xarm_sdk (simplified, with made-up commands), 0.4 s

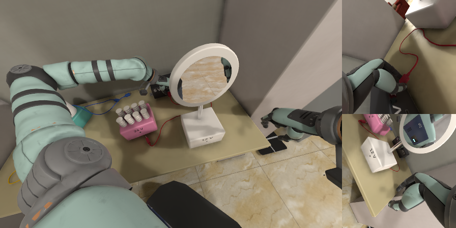R 441 -63 932, 18 -10 -98, 47 88 0, 18, tips 12 18 105, 13 60 105, 5 37 63. L 504 346 845, 13 13 -98, -70 72 0, 5, tips 12 -28 105, 14 -53 105, 6 -38 53. Base. Head 35 42. Camera 193 49 1246, 42 43 -80, 56 -82 -15
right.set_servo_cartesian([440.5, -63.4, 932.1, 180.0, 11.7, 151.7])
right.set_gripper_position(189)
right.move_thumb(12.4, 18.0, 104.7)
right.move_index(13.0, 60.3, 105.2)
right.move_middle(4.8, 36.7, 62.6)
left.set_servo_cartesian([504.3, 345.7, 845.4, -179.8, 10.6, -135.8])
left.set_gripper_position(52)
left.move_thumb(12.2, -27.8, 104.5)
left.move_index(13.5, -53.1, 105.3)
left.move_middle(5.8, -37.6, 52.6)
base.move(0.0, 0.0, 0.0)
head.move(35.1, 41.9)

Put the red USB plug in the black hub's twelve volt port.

right.set_servo_cartesian([440.5, -63.4, 932.1, 179.9, 11.7, 151.7])
right.move_thumb(12.4, 18.4, 104.8)
right.move_index(12.9, 60.5, 105.2)
right.move_middle(4.8, 36.7, 62.7)
left.set_servo_cartesian([506.8, 348.3, 845.7, -179.8, 10.7, -135.7])
left.set_gripper_position(0)
left.move_thumb(14.2, -42.6, 99.6)
left.move_index(15.5, -38.0, 100.2)
head.move(35.0, 42.0)
